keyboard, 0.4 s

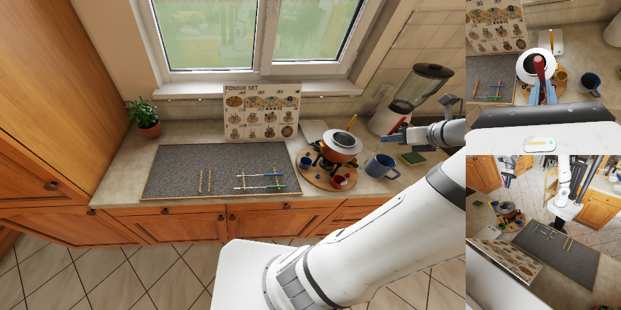R 522 391 417, -14 74 66, 99 7 14, 10. Base. Camera 687, 0 75 66, 100 0 0

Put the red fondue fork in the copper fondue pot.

> d21 f22 w17 i3 q3 l3 x3
